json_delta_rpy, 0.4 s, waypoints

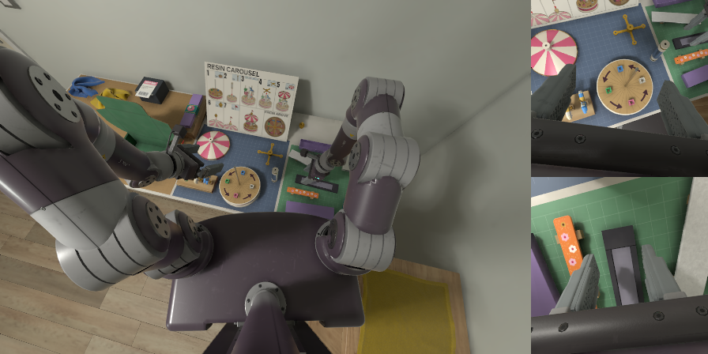R 387 -187 56, 9 31 -95, 96 -29 0, 50. L 331 174 322, 54 -42 -73, -64 -76 -3, 94. Base. Camera 2 -1 889, 42 -1 -91, -2 -100 0

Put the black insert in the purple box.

{"right": {"position": {"x": -0.8, "y": -0.1, "z": -37.3}, "rotation": {"roll": 0.0, "pitch": -0.5, "yaw": 0.0}}, "left": {"position": {"x": -0.1, "y": -0.1, "z": 0.0}, "rotation": {"roll": 0.0, "pitch": -0.1, "yaw": 0.0}}, "base": {"forward": 0.0, "left": -0.1, "turn_left": 0.0}}
